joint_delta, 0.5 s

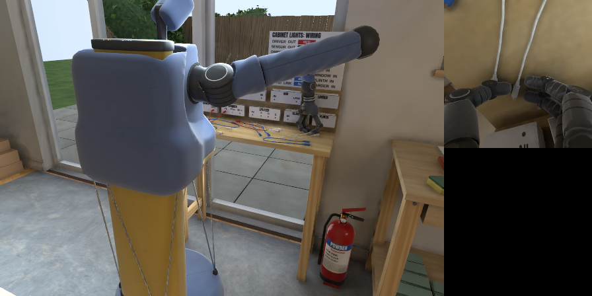R joints 127 60 -139 109 -74 5 79, 677 -538 855, 2 -14 -99, 58 81 -10, 21, tips 0 -23 158, 15 20 159, -15 21 160. Torso joints 582. Camera -963 -661 1377, 86 34 -37, 38 -93 1

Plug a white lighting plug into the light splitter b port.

R501500500502498499502492t500505500i500496501m500495500
